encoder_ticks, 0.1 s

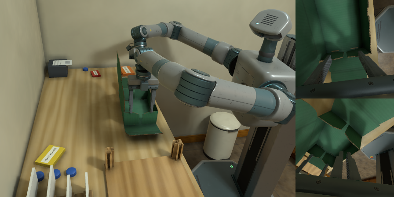R joints 102 49 -91 100 -55 75 -79, 575 -164 126, -12 54 -84, -80 -55 -24, 11. L joints 110 21 -102 96 108 -84 -11, 594 52 88, 0 0 -100, -99 -12 0, 83. Torso joints 523. Base. Camera 662 1001 711, -8 -86 -51, -100 6 7
3211,2608,1008,3186,1426,2906,1152,11,3303,2287,888,3143,3277,1095,1922,83,523,0,0,2048

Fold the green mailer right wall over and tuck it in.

3210,2623,1032,3090,1392,3032,854,11,3296,2287,883,3153,3268,1106,1931,84,521,0,0,2048
